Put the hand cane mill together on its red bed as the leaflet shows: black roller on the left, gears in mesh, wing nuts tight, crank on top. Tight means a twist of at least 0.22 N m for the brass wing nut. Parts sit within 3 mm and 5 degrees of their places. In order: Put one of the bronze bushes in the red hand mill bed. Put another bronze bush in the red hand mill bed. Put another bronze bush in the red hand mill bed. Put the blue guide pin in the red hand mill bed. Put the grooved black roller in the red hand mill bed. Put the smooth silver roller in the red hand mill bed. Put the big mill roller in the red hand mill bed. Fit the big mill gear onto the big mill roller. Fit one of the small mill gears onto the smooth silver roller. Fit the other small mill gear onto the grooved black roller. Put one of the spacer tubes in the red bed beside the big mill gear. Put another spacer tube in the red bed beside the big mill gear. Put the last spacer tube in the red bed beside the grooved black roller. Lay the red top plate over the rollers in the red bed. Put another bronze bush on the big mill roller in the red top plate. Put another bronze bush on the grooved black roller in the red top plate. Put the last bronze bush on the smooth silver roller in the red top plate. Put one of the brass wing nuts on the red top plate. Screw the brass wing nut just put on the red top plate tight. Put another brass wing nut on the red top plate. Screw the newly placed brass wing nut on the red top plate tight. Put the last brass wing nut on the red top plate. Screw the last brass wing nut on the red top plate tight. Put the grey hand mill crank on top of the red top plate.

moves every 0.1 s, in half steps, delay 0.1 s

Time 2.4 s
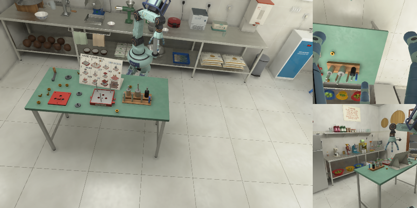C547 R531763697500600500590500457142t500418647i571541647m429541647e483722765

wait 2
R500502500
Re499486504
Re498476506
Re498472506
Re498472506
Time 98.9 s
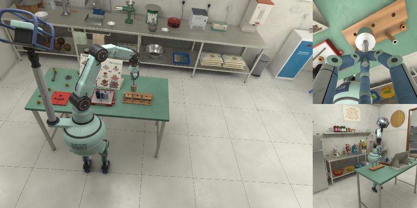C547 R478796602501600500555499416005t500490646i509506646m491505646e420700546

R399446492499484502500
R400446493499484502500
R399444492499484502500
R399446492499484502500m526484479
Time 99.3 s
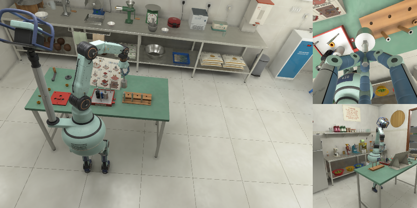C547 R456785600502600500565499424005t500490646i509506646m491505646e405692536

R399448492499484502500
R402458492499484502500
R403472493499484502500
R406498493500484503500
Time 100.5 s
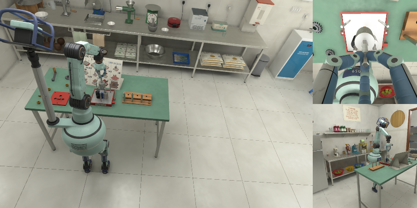C547 R409795596501600500585499448005t500490646i509506646m491505646e392687524

hold
hold
hold
R499510494
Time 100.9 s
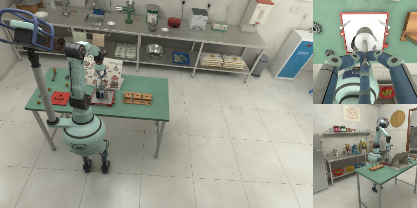C547 R409796596501600500585499448005t500490646i509506646m491505646e392687525

R497526490500502500500
R498536493
R500538497
R500536500
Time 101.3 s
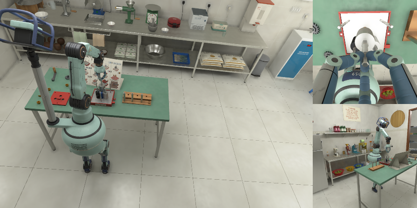C547 R408802595501600500585499447005t500490646i509506646m491505646e392688527

R500530500
R500522500
R500514500
R500510500
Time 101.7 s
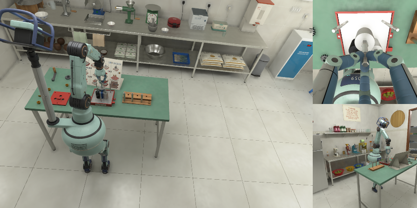C547 R409810595501600500585499447005t500490646i509506646m491505646e393690533

R500514497
R500520497
R500526497
hold
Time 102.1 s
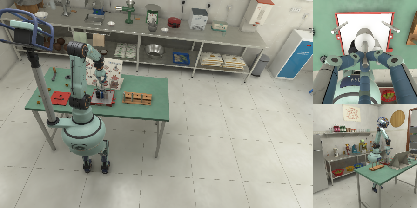C547 R409810595501600501585499447004t500490645i509506645m491505645e393690533

hold
hold
R500498497
R500478497
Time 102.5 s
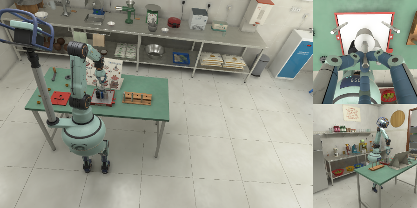C547 R409810595501600501585499447004t500490646i509505644m492505645e394690533

R500478500
R498484499
hold
R500494500
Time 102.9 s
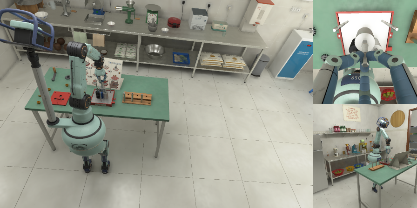C547 R408808595501600500585499447004t500490646i509505645m491504645e393689531

hold
R502498501
R503504502500498500500
R502506501
R500506500
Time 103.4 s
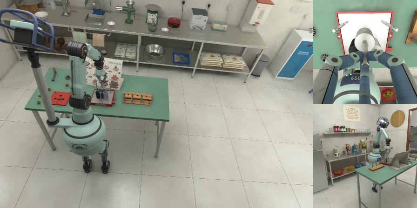C547 R409809595501600500585499447004t500490646i509505645m491504645e393689532

R500504500
R500504500
R500504500
R498506499
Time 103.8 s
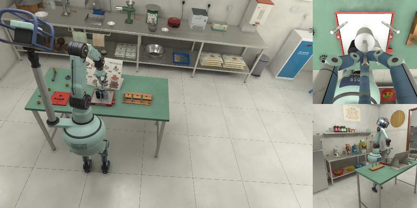C547 R409811596501600500585499448004t500490646i509505645m491504646e394690534

R498506499
R500506500
R501504498
R501504498
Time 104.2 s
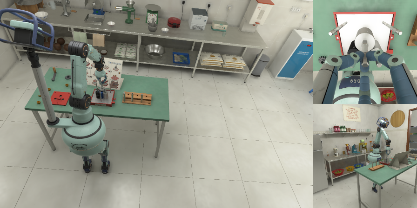C547 R409813596501600500585499448004t500490646i509505645m491504646e394690535

hold
hold
Rm527486478
hold
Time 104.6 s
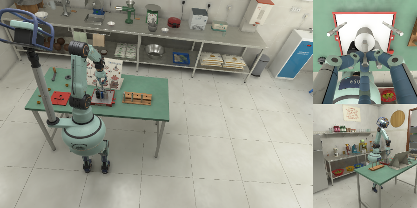C547 R409814595501600500585499448004t500490646i509505645m491504646e394691536

R498500499t500516490i480488486m521489485
Rt500506497i493496496m507496496
R500496500t500499500i501500500m499500500
R500496500t500497500i502502500m497501500
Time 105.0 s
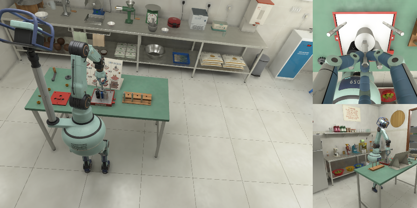C547 R409814595501600500585499448005t500489646i510506645m491505646e394691536

Rt500495500i504502500m496502500
Rt500494500i505503500m494503500
Ri505503500
R500500500i502501501
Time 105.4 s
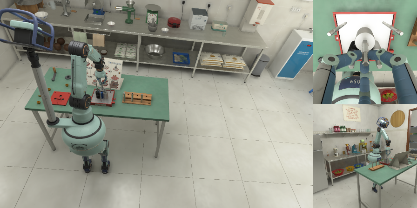C547 R409814595501600500585499448015t500484646i514508645m487507646e394691536

hold
hold
R500502500
hold
hold
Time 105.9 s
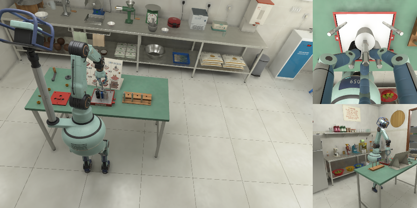C547 R409814595501600500585499448021t500482646i516509646m484509646e394691536

hold
R500478500
R497454500t500493500i506503500m495504500
R488442503t500491500i508505500m493505500
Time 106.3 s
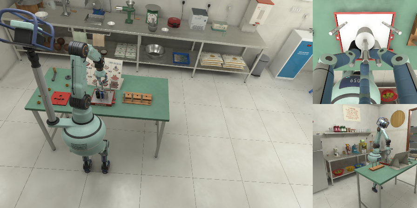C547 R409811596501600500585499448021t500482646i516509646m484509646e394690535

R473446510i507504500
R446470522
R422496532
R405516537
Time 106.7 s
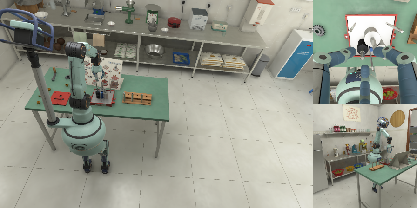C547 R400802599501600500585499448037t500473646i523513646m477513646e392688529

R399528540
R399534542
R400536545
R400536548
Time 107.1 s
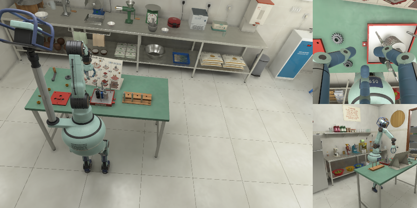C547 R378808608502600500585498448038t500473646i523513646m477514646e387692539

R403536547
R405536551
R405536554
R407536558
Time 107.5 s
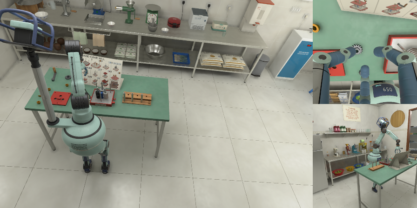C547 R357815619502600499585498448038t500473646i523513646m477514646e379699552

R409536562
R412536565
R414536566
R417536568
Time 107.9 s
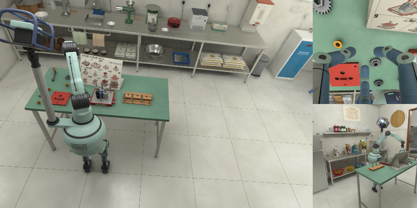C547 R337823632502600499585498448038t500473646i523513646m477514646e368712566

R418540571
R424548569
R431560563
R442570554
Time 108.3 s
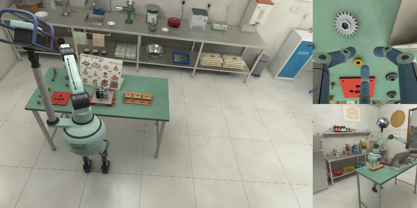C547 R320832647502600499585498448038t500473646i523513646m477514646e357731577

R455574544
R469562532
R481542523
R492520511
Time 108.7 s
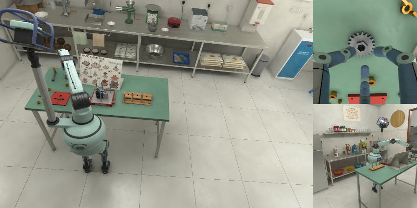C547 R310845656502600499585498448038t500473646i523513646m477514646e349753584

hold
hold
hold
R499510502500480503500
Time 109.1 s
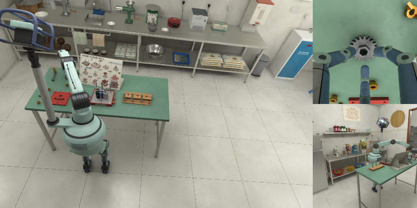C547 R310847657501600500585499448038t500473646i523513646m477514646e349757585

R496520502500460503500t500505500i496498500m503498500
R497528500500468503500
R498528499502484501500i496498500m503498500
R500518500500494500500t500505500i496498500m504498500
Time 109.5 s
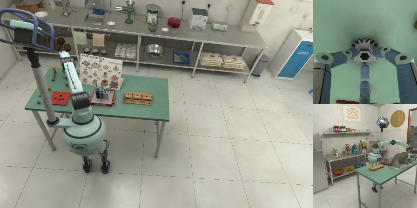C547 R309851657499600500594501467031t500477646i520512646m479512646e349759585

Ri496498500m504498500
Rt500505500i496498500
Rt500505500i496498500m504498500
Rt500499500i496497500m499500500
R500504500500500500500t500504498i496497498m505497498
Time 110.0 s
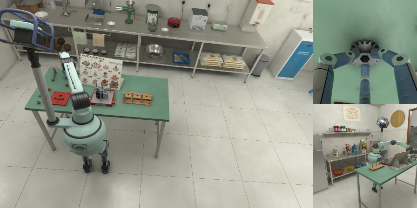C547 R309852657499600500595501468023t500481647i516510647m482511647e348760586

Rt500510495i488493493m512492493
Rt500516492i482489489m520489489
R501498498t500516492i481489489m520488489
R505480496i482489489
R509454492500502500500
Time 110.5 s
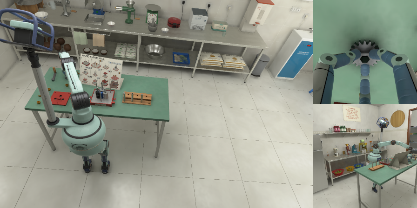C547 R309853657499600500595501468020t500482646i515509646m483510646e349760586

R524428478500504500500m519489489
R542412464500506500500
R556414452500506500500
R564424443500506500500
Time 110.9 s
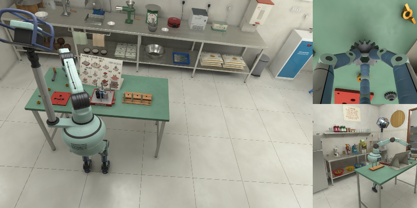C547 R314839652499600501594501466020t500482646i515509646m483510646e353742582

R574438437
R581452431497504500500
R586462431497506500500
R587462433498506499500
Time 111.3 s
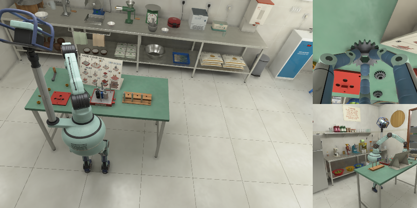C547 R330826638498600501593502463020t500482646i515509646m483510646e363719571

R590462435498506499500
R592462436498506499500
R594462440498506499500
R596462444498504499500
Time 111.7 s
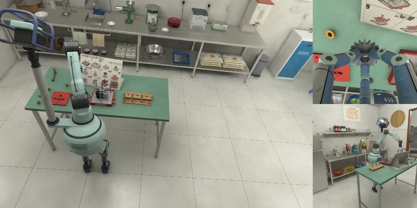C547 R350818624498600502591502458020t500482646i515509646m483510646e375704558

R598462448497504498500
R600462449497506498500
R603462452498506499500
R600462455498506499500
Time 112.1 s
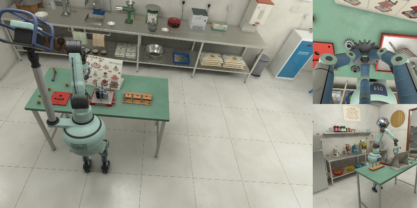C547 R371810612498600501589502455020t500482646i515509646m483510646e385694544

R604462457498506499500
R604466460498504499500
R600478462498504499500
R591492468500504497500
